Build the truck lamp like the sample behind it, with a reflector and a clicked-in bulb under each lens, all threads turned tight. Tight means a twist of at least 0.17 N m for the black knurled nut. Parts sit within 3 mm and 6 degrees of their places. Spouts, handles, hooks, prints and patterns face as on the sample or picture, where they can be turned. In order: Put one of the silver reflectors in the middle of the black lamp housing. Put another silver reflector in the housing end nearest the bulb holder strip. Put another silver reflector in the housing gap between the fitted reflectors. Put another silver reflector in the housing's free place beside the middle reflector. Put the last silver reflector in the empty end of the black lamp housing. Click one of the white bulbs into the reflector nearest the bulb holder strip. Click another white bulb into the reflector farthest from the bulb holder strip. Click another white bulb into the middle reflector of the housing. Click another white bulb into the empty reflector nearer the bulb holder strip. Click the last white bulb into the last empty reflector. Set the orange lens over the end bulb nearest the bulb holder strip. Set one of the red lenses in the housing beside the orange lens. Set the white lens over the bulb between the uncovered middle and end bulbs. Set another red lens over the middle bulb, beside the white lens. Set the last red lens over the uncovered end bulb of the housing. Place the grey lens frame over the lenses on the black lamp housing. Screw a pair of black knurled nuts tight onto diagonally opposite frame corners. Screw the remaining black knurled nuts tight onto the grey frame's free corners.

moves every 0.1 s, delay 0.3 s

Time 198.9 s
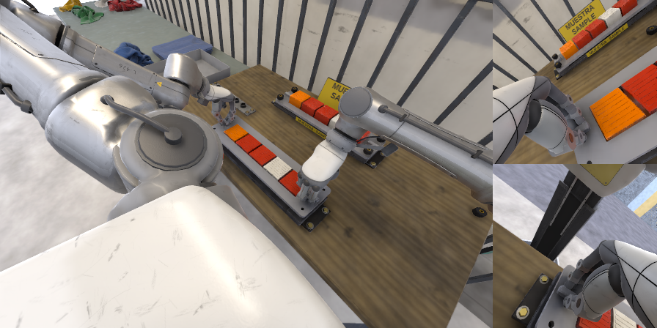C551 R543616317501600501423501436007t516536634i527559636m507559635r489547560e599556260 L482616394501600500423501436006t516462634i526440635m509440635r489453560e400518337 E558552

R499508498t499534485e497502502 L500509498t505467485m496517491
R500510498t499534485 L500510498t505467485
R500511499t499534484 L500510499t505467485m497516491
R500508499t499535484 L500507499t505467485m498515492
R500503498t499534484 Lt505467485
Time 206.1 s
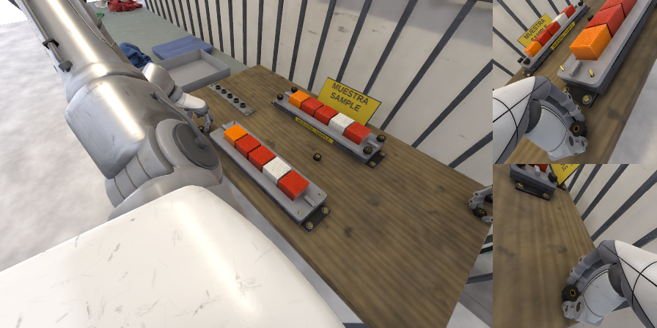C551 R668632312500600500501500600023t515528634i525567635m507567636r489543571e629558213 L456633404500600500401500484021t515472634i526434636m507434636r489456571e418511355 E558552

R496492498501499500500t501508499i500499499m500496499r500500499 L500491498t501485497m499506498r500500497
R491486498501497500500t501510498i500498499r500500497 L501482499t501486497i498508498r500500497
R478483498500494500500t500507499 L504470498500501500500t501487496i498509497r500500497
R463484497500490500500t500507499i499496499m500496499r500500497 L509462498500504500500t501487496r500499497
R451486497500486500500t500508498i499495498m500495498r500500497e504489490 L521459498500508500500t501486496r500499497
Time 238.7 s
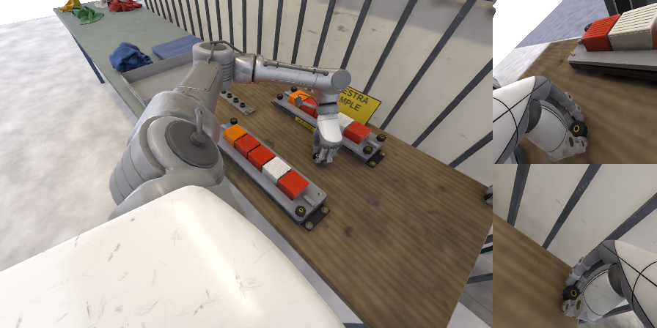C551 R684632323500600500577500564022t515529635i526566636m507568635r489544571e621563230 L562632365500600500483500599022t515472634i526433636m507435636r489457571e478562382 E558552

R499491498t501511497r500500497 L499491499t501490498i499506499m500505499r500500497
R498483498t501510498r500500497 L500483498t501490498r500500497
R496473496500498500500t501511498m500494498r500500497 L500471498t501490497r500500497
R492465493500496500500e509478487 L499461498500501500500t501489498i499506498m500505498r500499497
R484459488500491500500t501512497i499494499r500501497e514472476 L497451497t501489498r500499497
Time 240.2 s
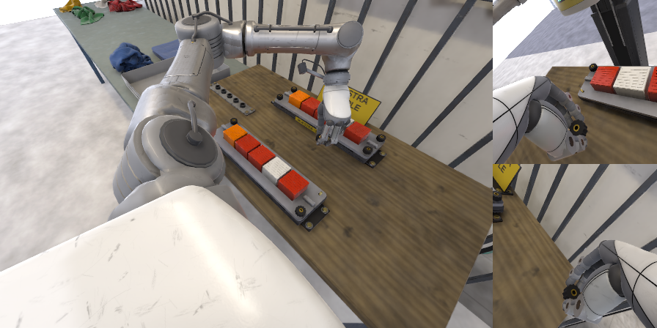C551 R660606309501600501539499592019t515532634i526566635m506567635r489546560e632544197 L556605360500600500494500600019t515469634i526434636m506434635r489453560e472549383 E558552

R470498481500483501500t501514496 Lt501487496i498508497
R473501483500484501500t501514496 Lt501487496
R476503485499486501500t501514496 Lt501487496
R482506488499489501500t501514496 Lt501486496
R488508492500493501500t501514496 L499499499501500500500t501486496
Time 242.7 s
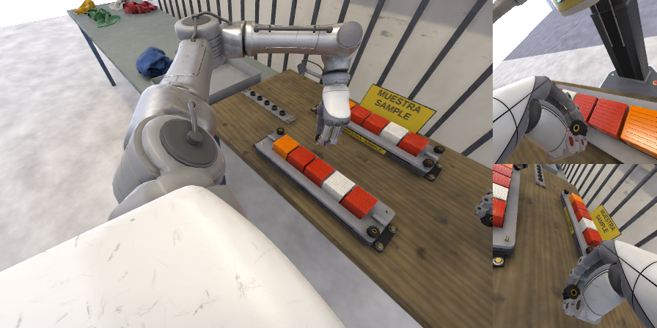C551 R637607296500600500495500600019t515532634i526566635m507567635r489546560e633541184 L556605360500600500495500600019t515469634i526433635m506434635r489453560e472548384 E558552

Rt500515496 Lt499486496 B465541500
Rt500515496 Lt499486496 B470535500
Rt500514496 Lt499486496 B477528500
Rt500514496 Lt499486496 B483520500
Rt500515496 Lt499486496 B491511500
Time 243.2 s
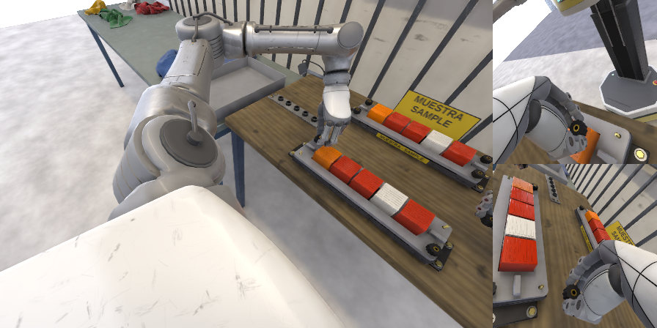C551 R638607295500600500495500600019t515532634i526566635m507567635r489546560e634541183 L557605360500600500495500600019t515469634i526433635m506434635r489453560e474549383 E558552

Rt500515496 Lt499486496
Rt500515496 Lt499486496
Rt500514496 Lt499486496
Rt500514496 Lt499486496
Rt500515496 Lt499486496
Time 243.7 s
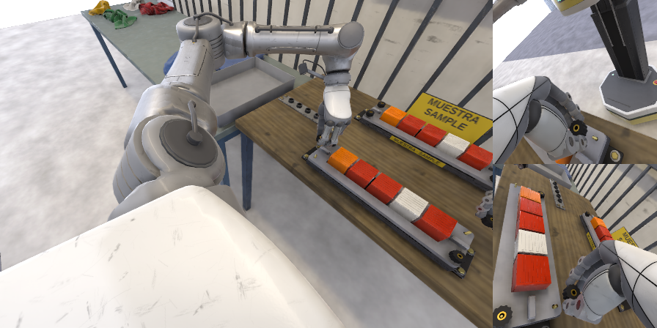C551 R638607295500600500495500600019t515532634i526566635m507567635r489546560e633541183 L557605360500600500495500600019t515469634i526433635m506434635r489453560e473549384 E558552

Rt500515496 Lt499486496
Rt500515496 Lt499486496
Rt500514496 Lt499486496
Rt500514496 Lt499486496
Rt500515496 Lt499486496
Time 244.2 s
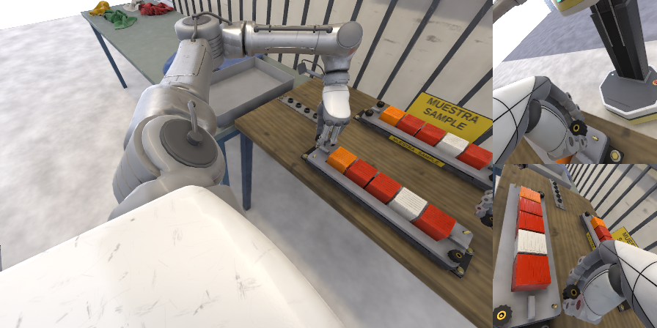C551 R638607296500600500495500600019t515532634i526566635m507567635r489546560e633541184 L556605360500600500495500600019t515469634i526433635m506434635r489453560e472549384 E558552

Rt500515496 Lt499486496 E499500
Rt500515496 Lt498486496 E485500
Rt500514496 Lt498486496 E456500
Rt500514496 Lt498486496 E421500
Rt500515496 Lt498486496 E390500
Rt500515496 Lt498486496 E372500
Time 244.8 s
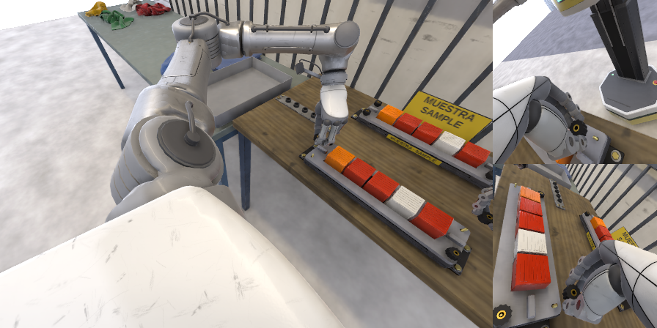C551 R634607303500600500490500599019t515531634i526566635m507567635r489546560e635541191 L550605363500600500489500599019t515469634i526433635m506434635r489453560e465549382 E555552

Rt500515496 Lt498486496 E369500
Rt500514496m500492497 Lt498486496 E385500
Rt500514496 Lt498486496 E416500
Rt500515496 Lt498486496
Rt500515496 Lt498486496
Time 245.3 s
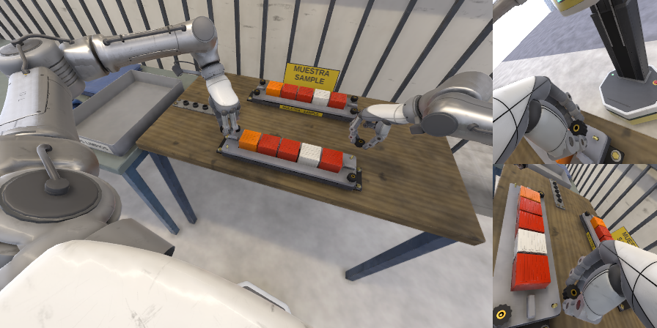C551 R570607367500600500435500576019t515531634i526566635m507567635r489546560e635541276 L466605369500600500434500575019t515469634i526433635m506434635r489453560e386548335 E520552

Rt500515496 Lt498486496
Rt500515496 Lt498486496
Rt500515496 Lt498486496m500505498
Rt500515496 Lt498486496
Rt500515496 Lt498486496
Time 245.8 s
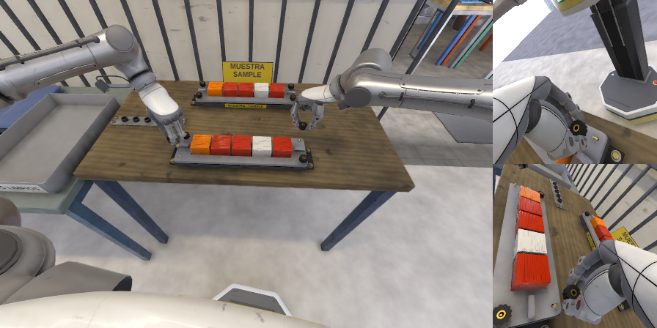C551 R546607377500600500423500564019t515531634i526566635m507567635r489546560e626541298 L444605361500600500423500564019t515469634i526433635m507434635r489453560e370548315 E511552

R501501498t500515496 L501502498t498486496
R502506498t500515496 L503509498500500501500t498486496
R503511498t500515496 L504515498499500501500t498486496
R503513498t500515496 L504517498499500501500t498486496
R502510498t500515496 L503514498t498486496
R501505498t500515496 Lt497486496
Rt500515496 Lt497486496
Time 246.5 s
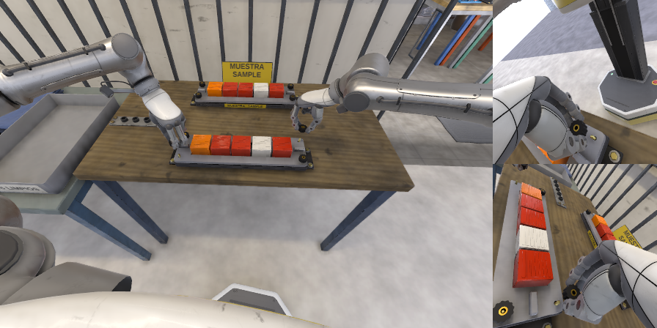C551 R547611377500600500423500564019t515531634i526566635m507567635r489546560e626544298 L445610361499600499423500563019t515469634i526433635m507434635r489453560e371551316 E511552

Rt500515496 Lt497486496
Rt500515496 L501499499t497486496
Rt500515496 Lt497486496
Rt500515496 Lt497486496
Rt500515496i499494498 Lt497486496
Rt500515496 L500500499t497486496i499507498
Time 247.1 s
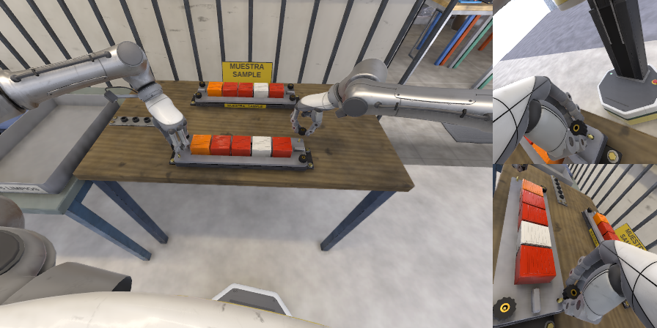C551 R547612377500600500423500564019t515531634i526566635m507567635r489546560e626545298 L445612361499600499423500564019t515469634i526433635m507434635r489453560e371553316 E511552

Rt500515496 Lt497486496
Rt500515496 Lt497486496
Rt500515496 Lt497486496
Rt500515496 L501499498t497486496
R500504499500500499500t500515496 L501503498500500501500t497486496
R500509499501500499500t500515496 L501508498499500501500t497486496
R500512498501500499500t500515496 L500511498t497486496
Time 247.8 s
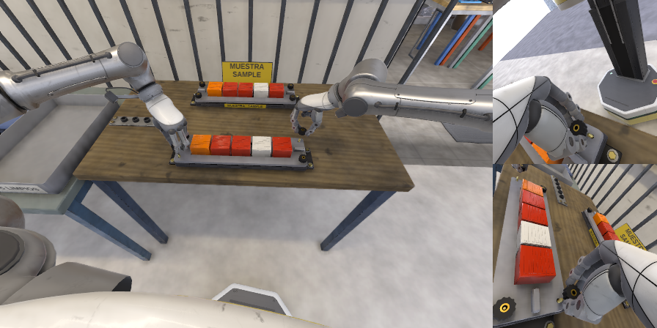C551 R547612377500600500423500564019t515531634i526566635m507567635r489546560e626545298 L445613361499600499423500564019t515469634i526433635m507434635r489453560e371553316 E511552

R500511499t500515496 L500511498t497486496
R500510499t500515496 L501509498t497486496
R501508498t500515496 L501508498t497486496
R501507498t500515496 L501507499t497486496
R500507499t500515496 L501507499t497486496
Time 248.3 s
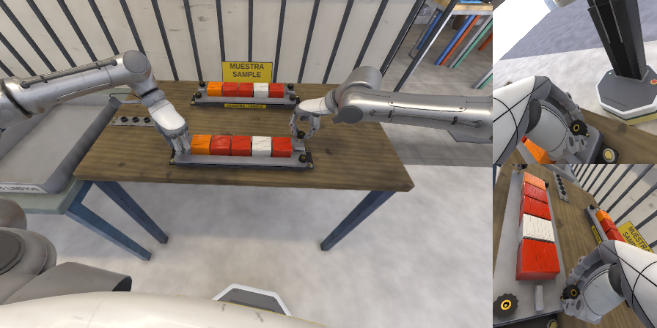C551 R547618377501600501423501564019t515531634i526566635m507567635r489546560e626548299 L445618360498600498423500564019t515469634i526433635m507434635r489453560e372555316 E511552

R500505499t500515496 L501504499t497486496
Rt500515496 L500501499t497486496
Rt500515496 Lt497486496
Rt500515496 Lt497486496
Rt500515496 Lt497486496
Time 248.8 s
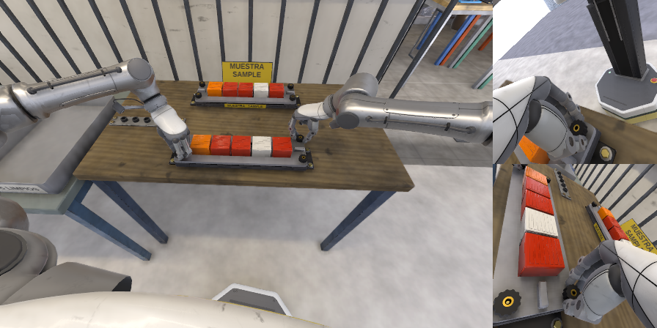C551 R547621377501600501423501564019t515531634i526566635m507567635r489546560e626550299 L445621360498600498423500564019t515469634i526434635m507434635r489453560e372557317 E511552

Rt500515496 Lt497486496
Rt500515496 Lt497486496
Rt500515496 L500499498t497486496
Rt500515496 Lt497486496
Rt501515496 Lt497486496
Rt501515496 Lt496486496
Rt501515496 Lt496486496
Rt500508498i499497499m500495498 Lt498492498i499504499m500503499
Rt500501500i500499500m500499500 Lt500499500i500501500m500501500
Rt500499500i500501500m500501500 Lt500501500i500499500m500499500
hold
Rt500499500i500501500m500501500 Lt500501500i500499500m500499500
Li500499500m500499500
R501499495 L501498502m500499500
R501498488500500501500 L500497509502500498500m500499500
R503498487499500501500 L498497510t500499500
R507499495499500501500t500501500m500497499 L494497502t500498500
R509500503m501492497 L491498493i498508498
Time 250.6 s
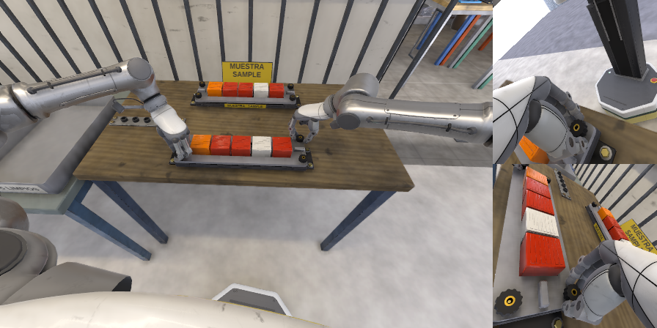C551 R547621375501600501423500564025t515529635i526569636m507573636r489546560e627550297 L445621362499600498423500564025t515471634i527428636m506431636r489453560e372557317 E511552

R511500508i499497499m501490496 L490499488501500500500i497510498
R507500512m500489496e493497507 L494499485i497511497m501506498
R496500514i497490498m500490497 L505499484i498507498m501510497e497496497
R488500511i497489497m500496499 L514500488i501500500m501511497
R486499501i498492498m500502501 L516499498i501497501m500505498
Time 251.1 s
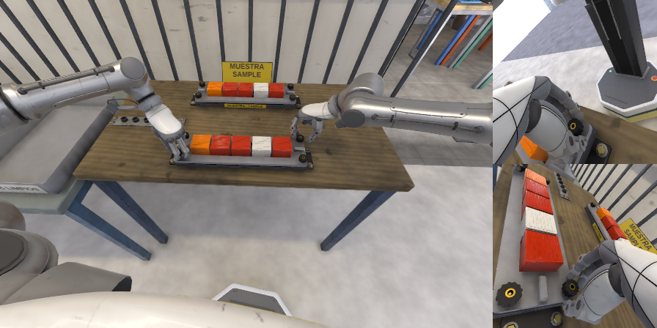C551 R550620378500600500423500563026t515530635i528576637m507569634r489546560e627549298 L442620359500600500423500564025t515470634i525433635m506425637r489453560e369556314 E511552

R488499491i500501500m500505501r500500501 L515499507i501495501m500498500r500501502
R489500485t501507498i501504501m500504501 L515499511t501492499m500496501
R495500484t502512498m500502501 L508500512t502488498
R505500483t502513498 L495500513t502486497
R513499487t502512498 L486499510t502488497
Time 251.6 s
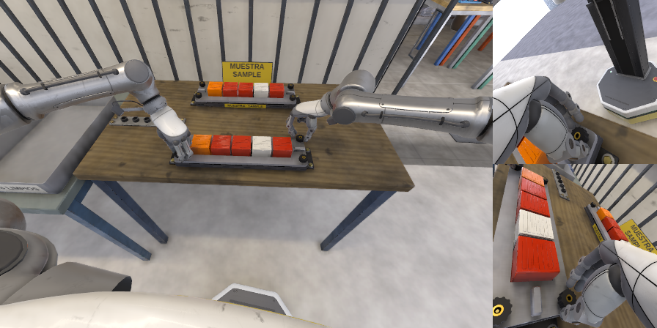C551 R545621378501600500423501564031t514521635i525567635m507569634r489546561e624549300 L448620360500600500423500563031t514479636i526431635m507432635r489454562e372557316 E511552

R515498497t501504499i500501500r500499502 L486498500t501496499m500499500r500500501
R515500506t500498500 L487499491t500503501
R513501512t499496501m499490497 L488500487i499508499
R508501514m499489497 L494500485t499504501i499509498
R497501514i498493499m499490497 L505500483i499506499m500508498
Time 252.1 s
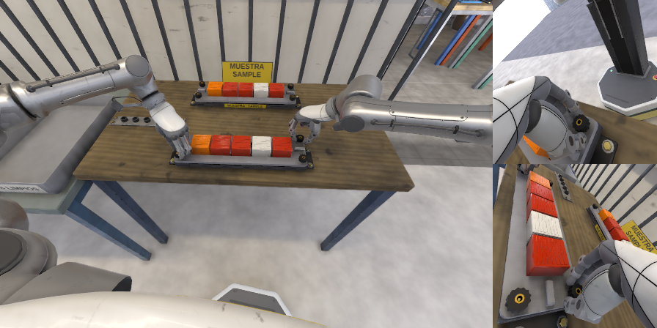C551 R549620375500600500423500563025t516534633i526573636m508578637r489545563e627549297 L444620362500600500423500564024t516466633i527424636m507427636r489454563e371556316 E511552

R488500510i498491498m499498499 L514500487i500501500m500509498
R485499500i499495499m500502500e491500508 L516500497i500498500m500503499r500501501
R487499491i501500500m500504501r500499502e495499505 L515499507i500497500m500499500
R488500486t501507499i501502501 L514499512t501491499e514506515
R494500484t502512499 L508500513t502487499r500500501e512503513
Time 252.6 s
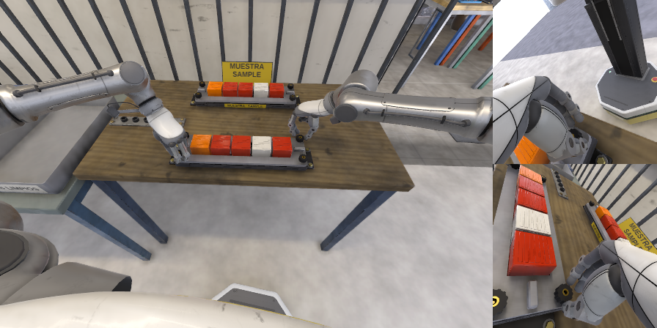C551 R547621381500600500423500564027t514524635i525568634m507567634r489545563e624549301 L445620357499600500423499563028t514477635i526432635m507432635r489455563e370556314 E511552

R506500483t503514498 L495500513t503486498
R514500487t502513498 L486500509t502488498
R515498497t501504499r500500501 L485498500t501496499r500500501
R514499506t500498500m500495499 L487499491t500502501i500504500
R513500511t499496501m500490498 L488500487t499505501i500509499
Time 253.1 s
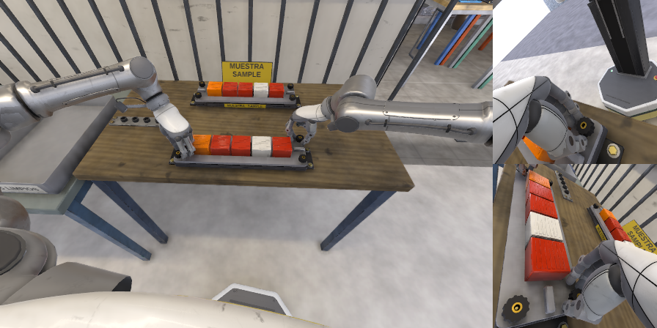C551 R546621374500600500423500564022t516534634i526570635m507575636r489544565e627549297 L446621363500600500423500564021t516465634i526426636m507430635r489455565e373557317 E511552

R507500514i499497499m499489497 L494500485i500510499
R496501515i498492498m499490497 L505500483m501508499
R488500510i497491498m500498499 L514500488i499500500m500508498
R485499500m500502501 L516500498i500498500m500503499r500501501
R487499491i500500501m500504501r500500501 L515499506i500497500m500499500
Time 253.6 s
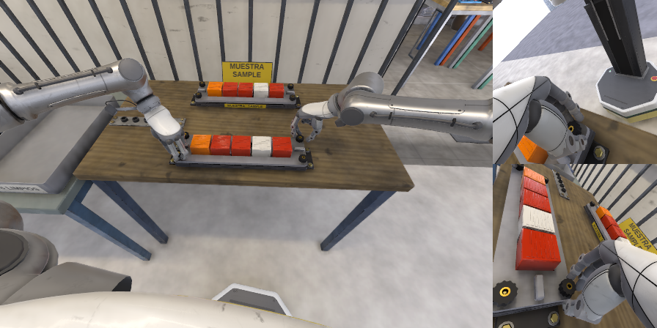C551 R549621380500600500423500564022t515531634i526572636m507567634r489544566e625549300 L443621358500600500423500564022t515469634i526433635m507428636r489455566e369555313 E511552

R488500485t501507499i501502501 L515499511t501492499
R494500483t502513498 L508500513t502487498
R506500483t503515497 L495500514t503486498
R514499487t502513497 L486499509t502488498
R515499497t501504499r500500501 L485498499t501496499r500500501
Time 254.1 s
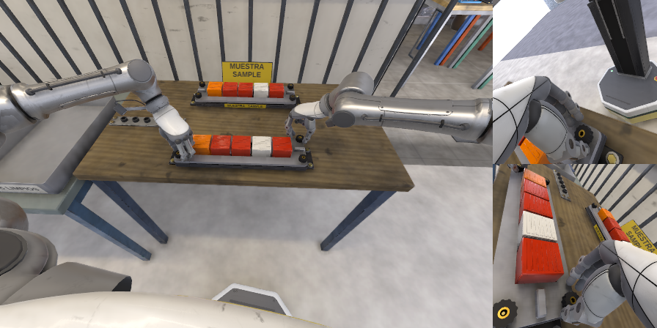C551 R544621376500600500423500564029t514524635i526570636m507570635r489544567e624549300 L448621361500600500423500564028t514475635i526430635m507430635r489456567e373558317 E511552

R514500506t499497501m500495499 L487499491t500502500i500504499
R513500512m500490498 L488500487t499505501i499508499
R507501514t499496501i499497499m500489497e492497509 L494500485i499509498m500504499e493495492
R496501514i498492498m500491497 L505500483m500508498e497496497
R488500510i498491498m500499499 L514501488i500501500m500508498e503499504
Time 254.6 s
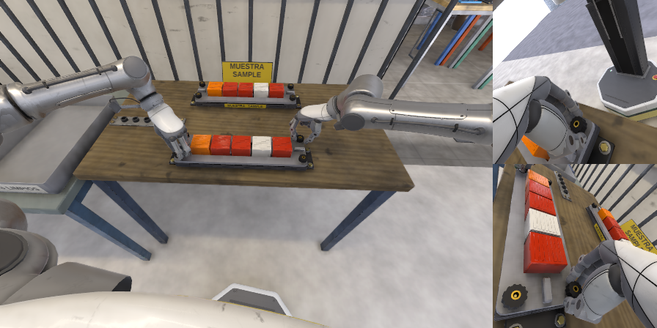C551 R550621377500600500423500563027t516533634i527576637m507575637r489544568e627549297 L443620361500600500423500564025t516467634i526427636m507424637r489456567e370556315 E511552

R486500500i499496499m500502501 L516500498i500498501m500503499r500500501e508505509
R488499491i500501500m500503501r500499501 L515499507m500499501
R488500485t501507499 L515499511t501492499m500498501
R494500483t502512498 L508499513t502487498
R505500483t503515498 L495500513t503486498
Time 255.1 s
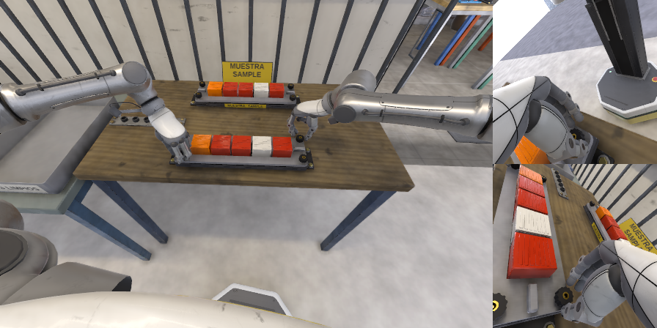C551 R546621380501600500423501564031t514521635i525568635m507569635r489544568e624549301 L447621358499600500423500563032t514479635i525431635m507431635r489456568e371556315 E511552

R514500487t502513498 L486499509t502488498
R515499497t501504499 L485499499t501496500
R514500506t500498501 L487499491t500502501i500504499
R513501511t499495501m499491498 L488500487t499505501i500508498
R508501513m499489497 L494500485i500508498
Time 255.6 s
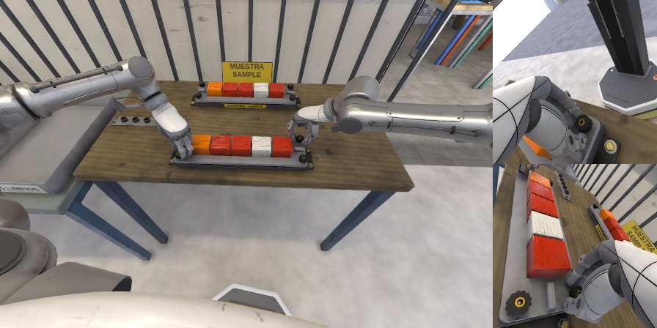C551 R548621374500600500423500563022t516536633i526570635m508578637r489543569e627549297 L445621363500600500423500564021t516464633i526423637m507430636r489456568e372557317 E511552

R497501514i498493499m499491497 L505500484m501508498
R488500511i498492499m500498499 L514500488i500500501m501508497
R485499501m500502501 L516500498i500498501m500503499r500500501
R487499491i501500500m500503501r500500501 L515499507m500499500
R488500485t501508499i501501500 L515499511t501492499
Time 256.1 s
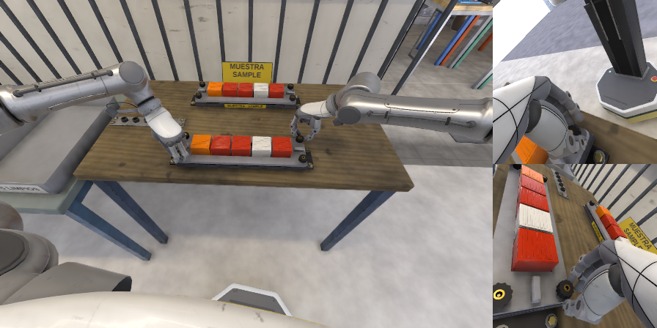C551 R548622381500600500423500564023t515529635i525570635m507567634r489543569e624549301 L444621357500600500423500564024t515472635i526432635m507431635r489456568e369556313 E511552

R495500483t502513498 L508500512t502487498
R506500482t503515498i500501500m500501500e509498492 L495500513t503486498
R514499487t502513498 L486499509t502488498e502497503
R515499498t501504499 L485499500t501496499
R514500506t500498500m500495499 L487499491t500502500
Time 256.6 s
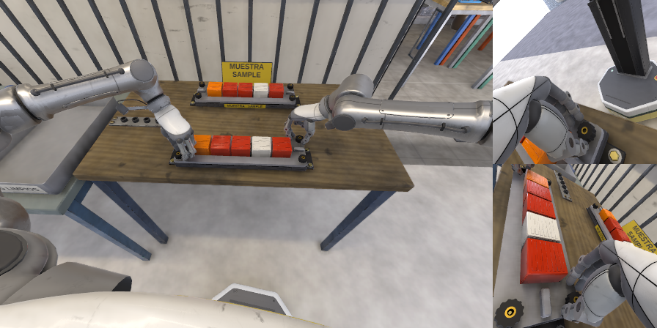C551 R545622375500600500423500564023t515531634i526570635m507570635r489543570e625549298 L447621362500600500423500564023t515469634i526430636m507430635r489456569e373558317 E511552

R513500511t499495501m499490498 L488500487t499505501i499508498
R507500513m499489498 L494500485i499509498
R496501514i498492499m499491498 L504500482i499507498m501506499
R487501510i498491499m500499500 L512500486i500502499m500507498
R485499500m500503500 L515499498i500498501r500500501
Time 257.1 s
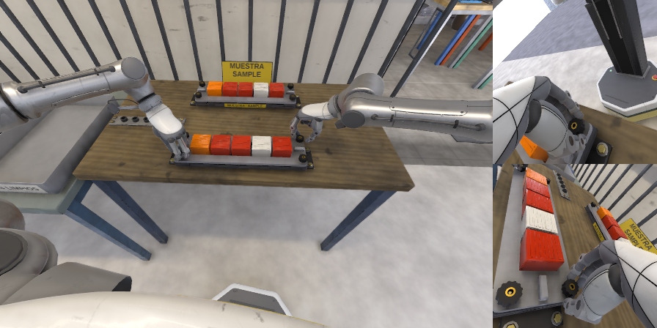C551 R550621378500600500423500563025t515532634i527577636m507569635r489543570e626547298 L442621359500600500423500563025t515468634i526430635m506425636r489456569e369555314 E511552

R489499493i500501500 L513499505m499500500
Rt501508499i500502500 L511499505t501493499m500499501
Rt502513498 L509499503t502490499
Rt503516497 Lt502487498
Rt503518497 Lt503486498
